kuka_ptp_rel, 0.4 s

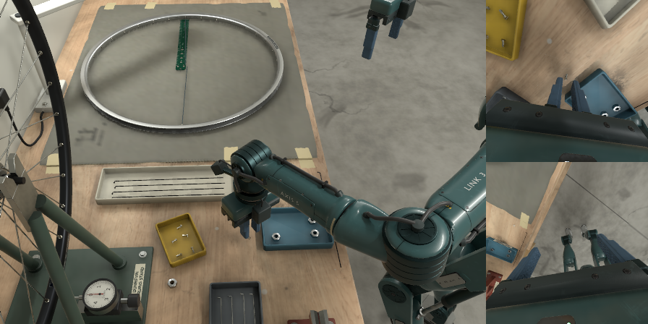R joints 104 3 -82 83 103 -100 82, 412 64 263, 0 0 -100, 0 -100 0, 110. L joints 28 81 -37 88 82 -82 -8, 391 534 35, 0 0 -100, -21 -98 0, 18. Torso joints 439. Camera 52 930 796, 46 -51 -73, -74 -68 0

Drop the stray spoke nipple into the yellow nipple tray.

L: PTP_REL {A1 -0.49, A2 -0.81, A3 -0.37, A4 -1.05, A5 -0.59, A6 0.97, A7 -0.50}
